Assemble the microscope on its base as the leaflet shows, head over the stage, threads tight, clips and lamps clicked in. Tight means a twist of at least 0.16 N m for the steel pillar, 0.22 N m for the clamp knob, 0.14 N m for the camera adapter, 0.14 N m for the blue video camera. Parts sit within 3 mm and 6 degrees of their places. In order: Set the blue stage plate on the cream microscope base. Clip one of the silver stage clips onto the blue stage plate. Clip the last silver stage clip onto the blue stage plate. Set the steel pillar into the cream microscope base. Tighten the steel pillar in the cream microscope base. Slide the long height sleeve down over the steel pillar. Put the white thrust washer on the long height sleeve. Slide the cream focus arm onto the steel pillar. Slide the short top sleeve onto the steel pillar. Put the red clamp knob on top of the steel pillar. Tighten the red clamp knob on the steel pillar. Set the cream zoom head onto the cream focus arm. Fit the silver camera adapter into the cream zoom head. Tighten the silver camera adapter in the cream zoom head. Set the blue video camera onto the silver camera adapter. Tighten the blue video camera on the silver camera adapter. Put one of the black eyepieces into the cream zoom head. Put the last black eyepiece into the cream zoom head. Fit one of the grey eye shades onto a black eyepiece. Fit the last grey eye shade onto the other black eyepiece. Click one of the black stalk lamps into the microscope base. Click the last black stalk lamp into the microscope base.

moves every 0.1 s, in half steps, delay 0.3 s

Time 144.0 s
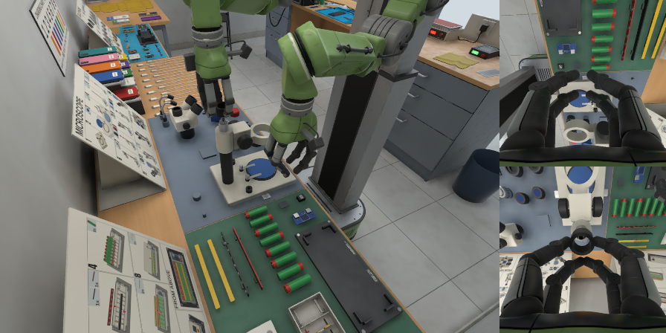C545 R479584381500600500543500410029t519477646i518522646m482506646r482496646e516533449 L522605355500600500407500463009t519513646i518487646m482487646r482513647e577554408

R502498504500498500500
hold
R502500504
R500510504
R498520503502500501500
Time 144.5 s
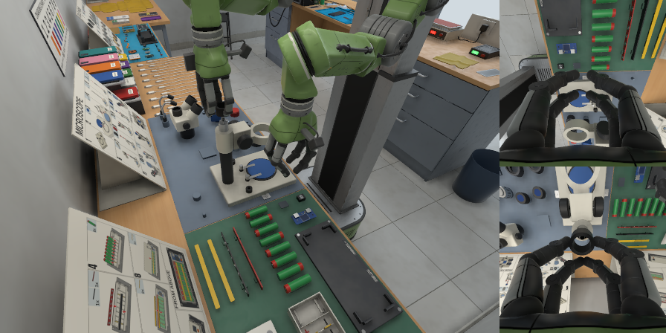C545 R479584382500600500543500410029t519477646i518522646m482506646r482496646e516534449 L522605355500600500407500463009t519513646i518487646m482487646r482513647e577554408

R498526503
R501524503
R502520504
R502514504
R502512504
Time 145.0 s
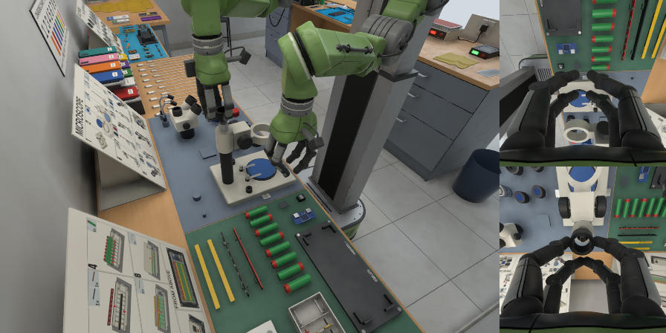C545 R479588382500600501543501410029t519477646i518522646m482506646r482496646e516534449 L522605355500600500407500463009t519513646i518487646m482487646r482513647e577554408

R501510506
hold
hold
hold
R502510504
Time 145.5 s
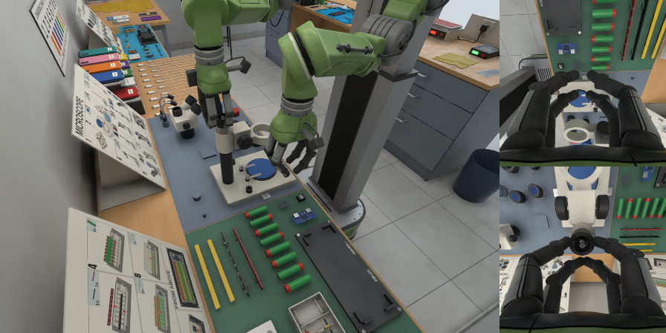C545 R479593382500600501543501410029t519477646i518522646m482506646r482496646e516536449 L522605355500600500407500463009t519513646i518487646m482487646r482513647e577554408

R502520504
R502518504
R501512506
hold
R501502506
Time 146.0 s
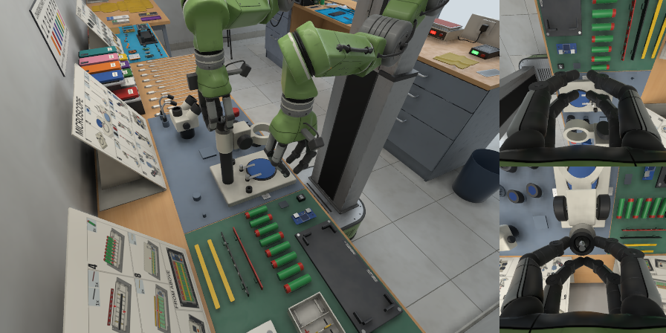C545 R479595382500600501543501410029t519477646i518522646m482506646r482496646e516536449 L522605355500600500407500463009t519513646i518487646m482487646r482513647e577554408

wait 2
Rt500508498i501487496m500487494r500513494
Rt500500501i500499500m500499500r500501500
Rt500499500i500501500m500501500r500499500
Rt500499499i500501500m500501499r500499499
Rt500498499i500501500m500501499r500499499
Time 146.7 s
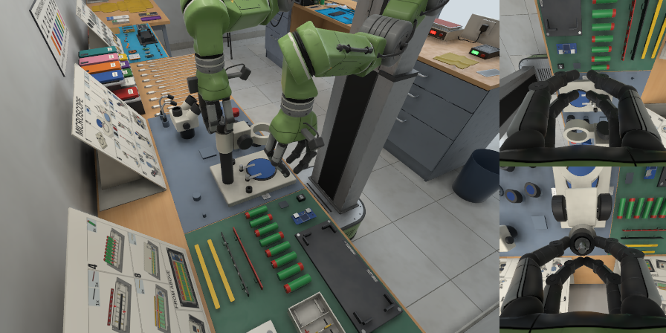C545 R479597382500600501543501410030t519477646i518522646m482507646r482496647e516536449 L522605355500600500407500463009t519513646i518487646m482487646r482513647e577554408

Rt500497500i500502500m500502500r500498500
Rt500491501i500509500m500512500r500488500
Ri500510500m500518500r500482500
Rt500496500i500506500m500517500r500480500
Rt499501500i500500501
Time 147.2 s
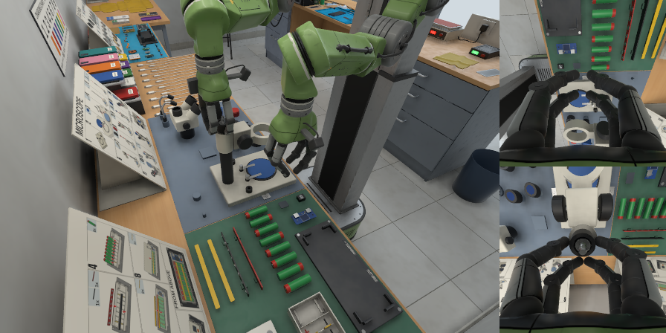C545 R479597382500600501543501410037t519473646i518526646m482510646r482493647e516537449 L522605355500600500407500463009t519513646i518487646m482487646r482513647e577554408

R501486503t499503500i500497500
R501466503t500504500i500496500m500502500
R502448504500498500500t500498500i500501500m500505500r500495500
R504438505500494500500
R509442515500482500500i500503500
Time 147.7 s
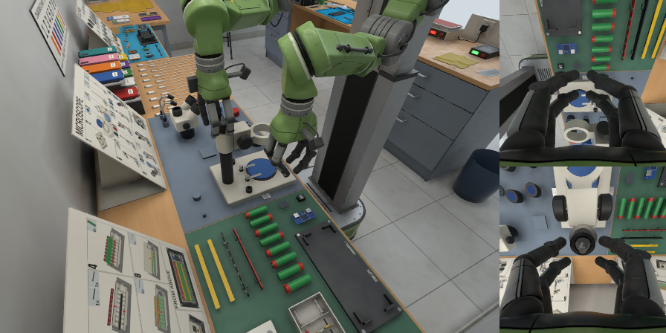C545 R479595382500600501544501410046t518469646i518531647m482528646r482471647e516536449 L522605355500600500407500463009t519513646i518487646m482487646r482513647e577554408

R517456534500464500500
R522480556501448498500
R523500578501438498500
R519520592503434499500
R513534600503432499500
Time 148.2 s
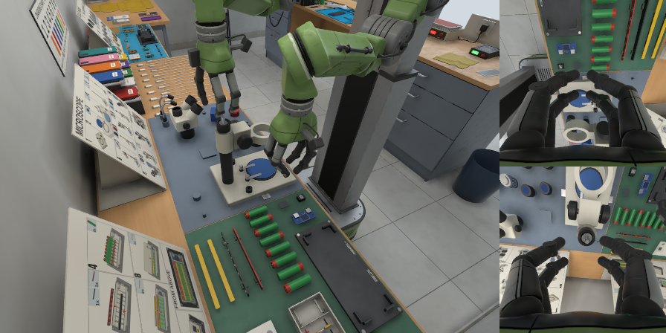C545 R481582386499600500560500420051t518467646i518533647m482533646r482467647e517536451 L522605355500600500407500463009t519513646i518487646m482487646r482513647e577554408

R507542603503434499500
R502548603503436499500
R498550602503438499500
R495550603503438499500
R492550603503440499500
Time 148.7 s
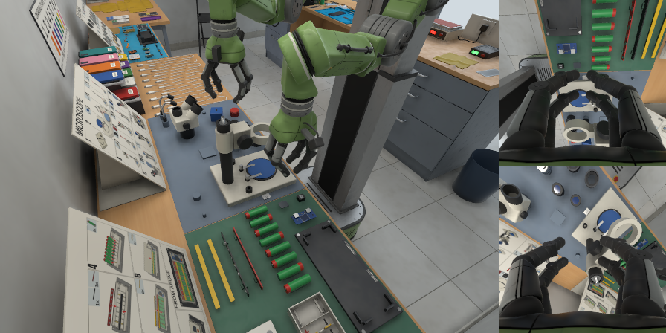C545 R484589410499600499594500467051t518467646i518533647m482533646r482467647e524549470 L522605355500600500407500463009t519513646i518487646m482487646r482513647e577554408

R493550602501442498500
R495550603500442500500
R495550603502442501500
R496550601502444501500
R500550599502444501500
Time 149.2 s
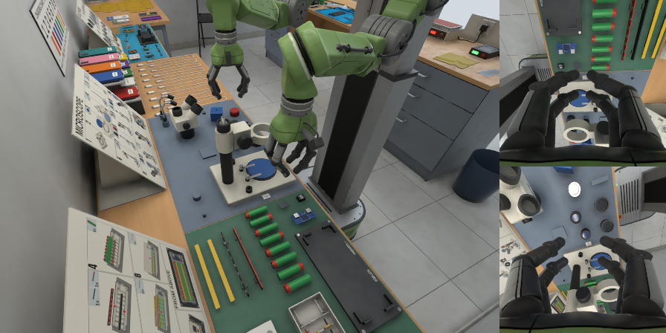C545 R483602436500600499598500522051t518467646i518533647m482533646r482467647e531558491 L522605355500600500407500463009t519513646i518487646m482487646r482513647e577554408

R505552598502444501500
R508554597502444501500
R513558593502444501500
R516566588502446501500
R517576572502450501500
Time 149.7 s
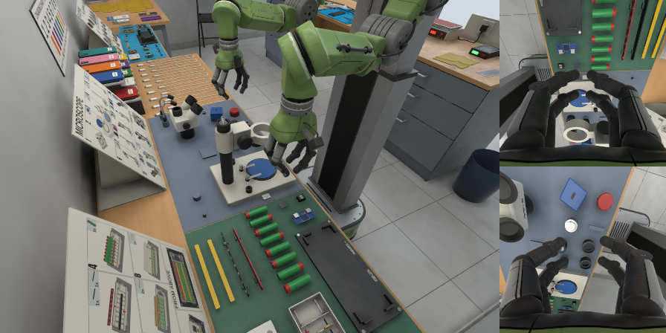C545 R483616462500600500574500568051t518467646i518533647m482533646r482467647e543563507 L522605355500600500407500463009t519513646i518487646m482487646r482513647e577554408

R514580549500458500500
R511572528500470500500
R504552512502484501500
R501530503
R502514501499500502500
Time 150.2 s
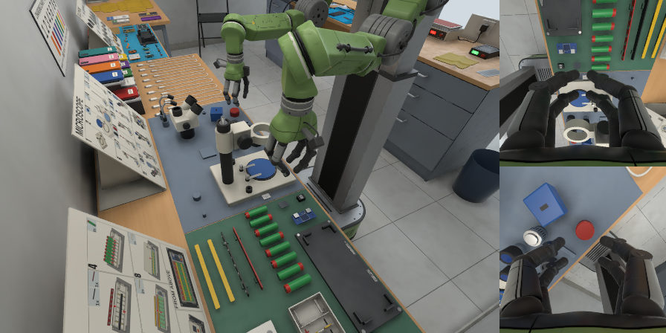C545 R486635481501600500537500593051t518467646i518534647m482533646r482467647e554566515 L522605355500600500407500463009t519513646i518487646m482487646r482513647e577554408

R503504502499500502500
hold
hold
hold
hold
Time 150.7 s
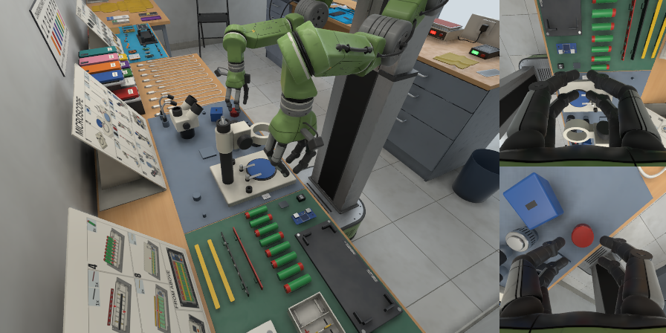C545 R486641481500600500533500594051t518467646i518534647m482533646r482467647e555568515 L522605355500600500407500463009t519513646i518487646m482487646r482513647e577554408

hold
R502500501
R501500498
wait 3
R504516500
R507534500
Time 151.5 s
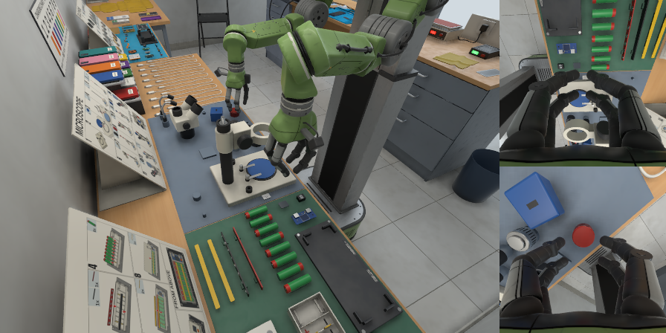C545 R486642481500600500533500594051t518467646i518534647m482533646r482467647e555568515 L522605355500600500407500463009t519513646i518487646m482487646r482513647e577554408

R504538500500502500500
R502532501
R502520501
hold
hold
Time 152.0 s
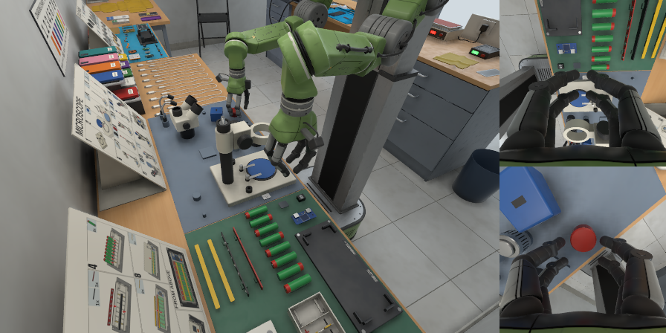C545 R487648481500600500534500594051t518467646i518534647m482533646r482467647e554569515 L522605355500600500407500463009t519513646i518487646m482487646r482513647e577554408

Rt500502500i500497500m500497500r500503500
Rt500504500i500495500m500495500r500505500
Rt500504500i500495500r500505500
Rt500504500i500495500m500495500r500505500
Rt500504500i500495500m500495500r500505500
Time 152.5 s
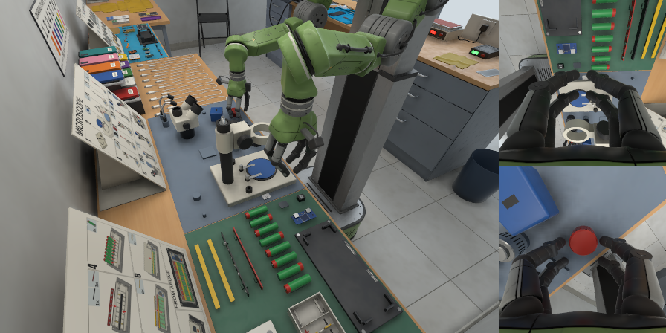C545 R487650481500600500534500594049t518468646i518532647m482532646r482468647e554569515 L522605355500600500407500463009t519513646i518487646m482487646r482513647e577554408

Rt500504500i500495500m500495500r500505500
Rt500504500i500495500m500495500r500505500
Rt500499500i500500499m500495500r500505500
Rm500495500r500505500
Rm500495500r500505500
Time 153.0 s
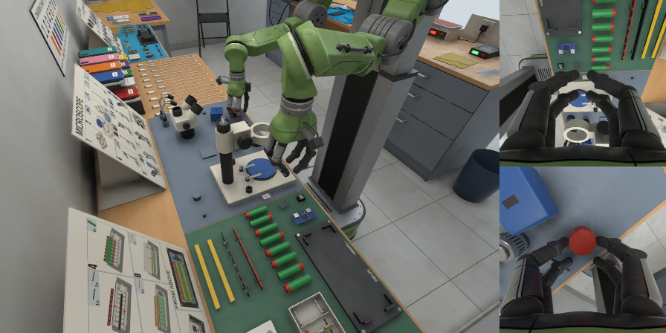C545 R487650481500600500534500594037t518473646i518527647m482524646r482476647e554569515 L522605355500600500407500463009t519513646i518487646m482487646r482513647e577554408

Rm500495500r500505500
Ri500501500m500495500r500505500
Rm500495500r500505500
Rm500495500r500505500
Rm500495500r500505500
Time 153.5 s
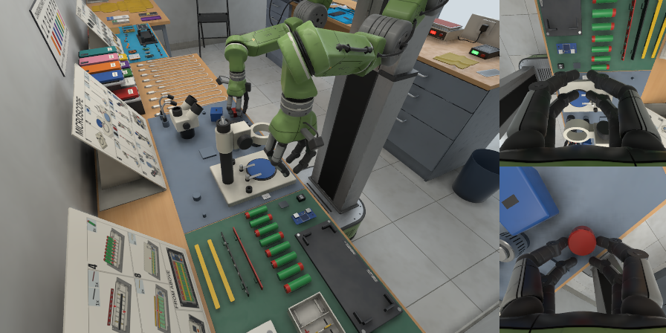C545 R487650481500600500534500594039t518472646i518527646m482517646r482483647e554569515 L522605355500600500407500463009t519513646i518487646m482487646r482513647e577554408

Rm500495500r500505500
Rm500495500r500505500
Rm500495500r500505500
Rm500497500r500503500
Rt500511497i500485496m500486493r500515493
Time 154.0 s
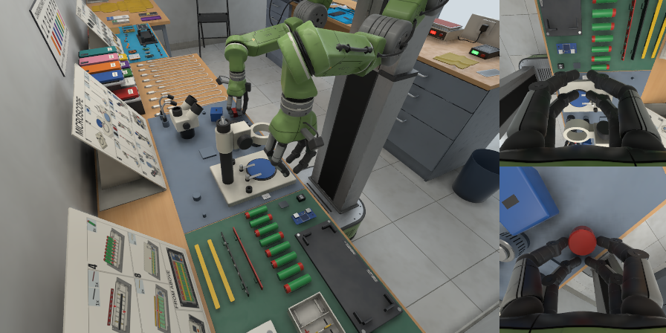C545 R487650481500600500534500594040t518472646i518528646m482510647r482490647e554569515 L522605355500600500407500463009t519513646i518487646m482487646r482513647e577554408

Rt500502500i500499500m500497499r500503499
Rt500503499i500496499m500494497r500507497
Rt500514496i500480494m500479489r500521489
Rt500524490i500466485m500467477r500534477
Rt500527489i500462482m500463474r500537473
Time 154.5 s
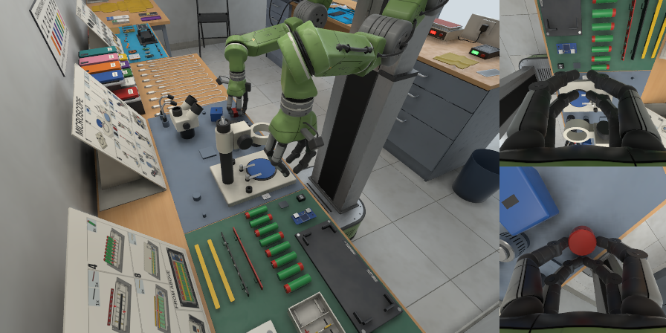C545 R487650481500600500534500594037t518473646i518526646m482506647r482494647e554569515 L522605355500600500407500463009t519513646i518487646m482487646r482513647e577554408

Rt500527489i500462482m500463474r500537473
hold
hold
R502480501 L500496512510478504500t500496500i500504500m500505500r500495500
R502458501 L500494523522452507500
R501436498500498500500 L499492532532432508500t500496500i500504500m500505500r500495500
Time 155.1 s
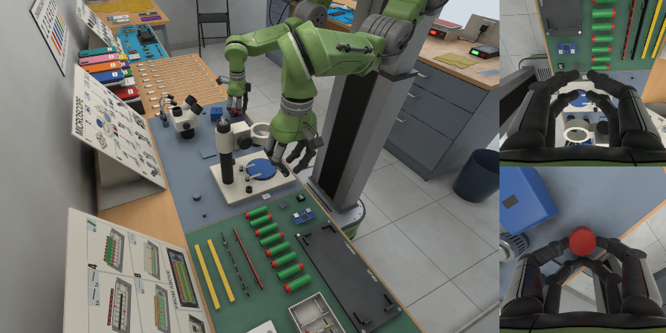C545 R487650481500600500534500594033t518476646i518524646m482505646r482495646e554569515 L522605355500600500407500463009t519513646i518487646m482487646r482513647e577554408

R501418494500496500500 L498492537539420505500t500496500i500504500m500505500r500495500
R501404484500494500500 L498490537545418500500t500496500i500504500m500505500r500495500
R500398474501492498500 L498492537549418493500t500496500i500504500
R500396462501492498500 L497494536552420488500t500494497i500509496m500510495r500490495
R501400453501492498500 L497496536554422484500t500492496i500513494m500514493r500486493
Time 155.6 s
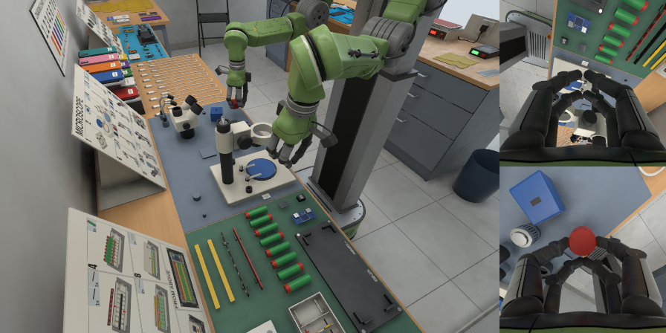C545 R487637480499600500533500595033t518476646i518524646m482505646r482495646e556567516 L521603362491598519433508426000t519508646i518492646m482492647r482508647e577555406

R502406444499490497500 L497498536556428478500t500496498i500506497m500507497r500493497
R501412437499490497500e461458471 L498502534555434475500i500505498
R501416430500490500500e475472480 L498506527545448476500t500497499m500506498e504508493
R501420423500488500500e478488479 L495510523535462482500i500505498r500494497e502510497
R501428418501488498500 L493516522520480491500m500506497
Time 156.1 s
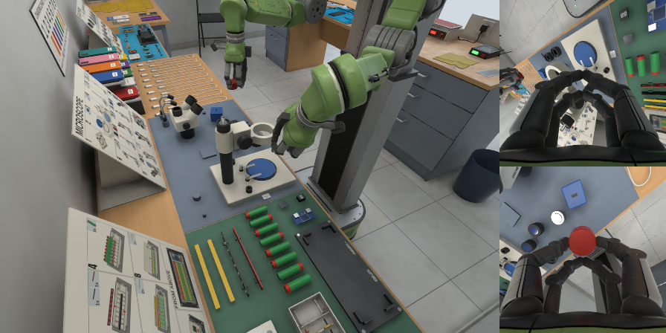C545 R487611470500600500525500597033t518476646i518524645m482505646r482495646e550560513 L519602372476582551500553415000t519505646i518494646m482494647r482506647e578558403

R500434413502488497500 L495518520507494497500t500497498m500505497
R500440408499488497500 L497510512
R501446407498488499500
R502450405497486501500e466450434 Li500504498r500495498e500502500
R503456403497486501500e469450432 Lt500497499e500504500
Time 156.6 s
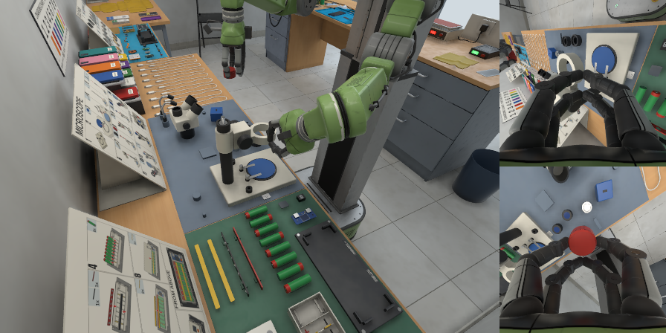C545 R487591449500600501515499599033t518476646i518524645m482505646r482495646e539551501 L517605378470571564530571436000t519506646i518493646m482494647r482506647e579562403

R503462401497486501500 Lm500505498
R502468398497486501500 Lt500498499
R501474397497486501500
R502482395497486501500
R500492394497486501500
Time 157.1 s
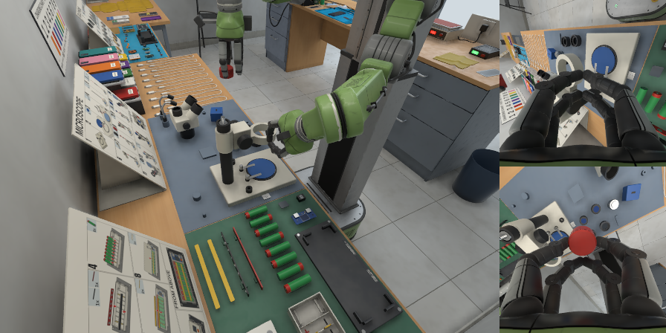C545 R487579422500600501503499600033t518476646i518524645m482505646r482495646e529539483 L517605379470571564530571436000t519506646i518493646m482493646r482506647e579563403

R499502398497484501500 L501498503m500504498r500496498
R502518414496484502500
R502532433494486501500
R501538465494490501500
R500534488 Lr500496498
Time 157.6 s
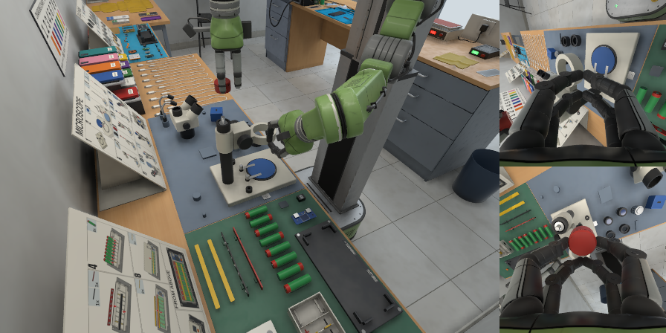C545 R487576394501600502489498599033t518476646i518524645m482505646r482495646e522530460 L517605379470571564530570436000t519506646i518494646m482493646r482506647e579563403

R501522503
R500510504
hold
hold
hold
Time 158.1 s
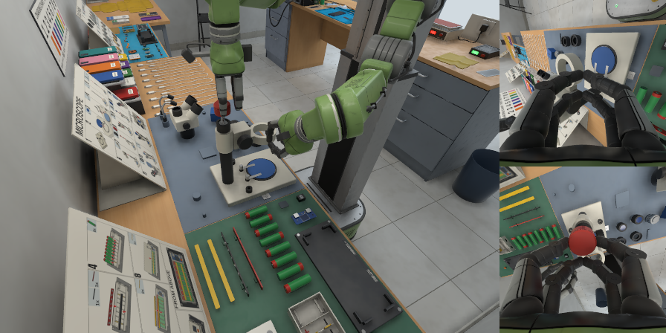C545 R488583384500600501482500598033t518476646i518524645m482505646r482495646e521530453 L517605379470571564530571436000t519506646i518494646m482493646r482506646e579563403

hold
hold
hold
hold
hold
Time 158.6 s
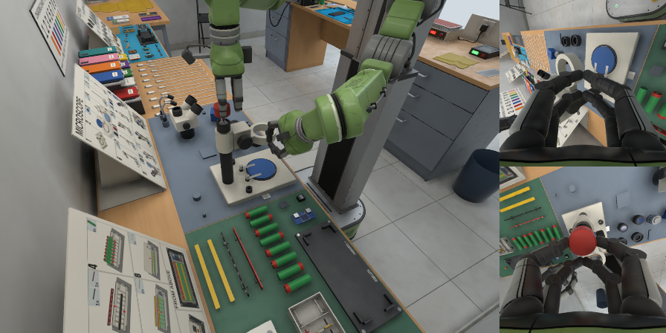C545 R487584384500600500482500598033t518476646i518524645m482505646r482495646e521531453 L517605379470571564530571436000t519506646i518494646m482493646r482506646e579563403

R501498506 L501498506m500503498
hold
R501496506 Lr500497498
Lr500497498
hold
L500500504
L495508511
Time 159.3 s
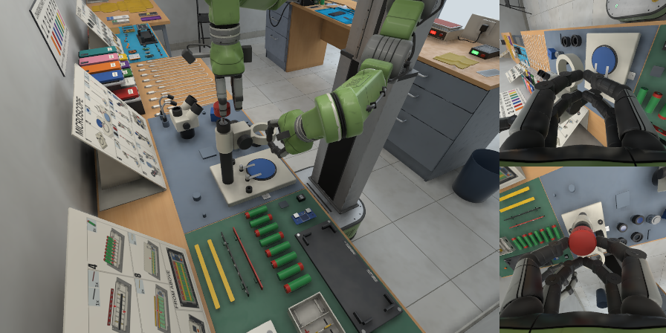C545 R487584385500600500482500598033t518476646i518524645m482505646r482495646e521531454 L517605379470571564530571436000t519506646i518494646m482493646r482506646e580563403

L490518520e499522506
L489520521
L493518519
L494510513
R502500504 L497510512
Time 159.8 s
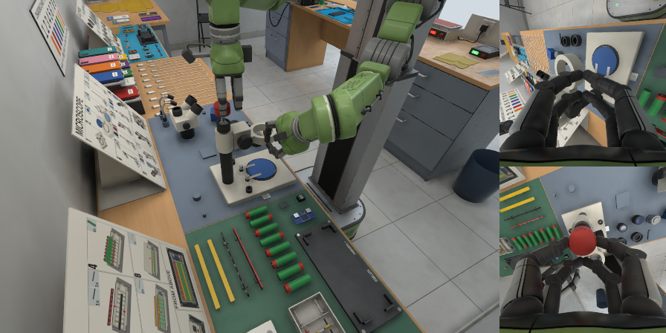C545 R487584385500600500482500598033t518476646i518524645m482505646r482495646e521532454 L516608381470571564530571436000t519506646i518494646m482493646r482506646e580565404

L498506511
L498506511
Li500503499
hold
hold
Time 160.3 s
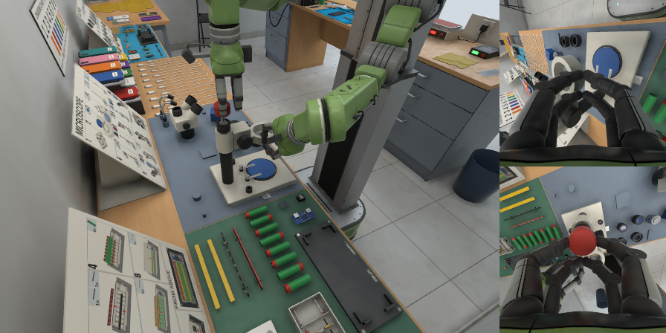C545 R487584385500600500482500598033t518476646i518524645m482505646r482495646e521532454 L514611384470571564530571436000t519506646i518494646m482493646r482506646e580568406

R502506504
R502514504501500503500
R501516503
R501512503
R501510503
R500510504
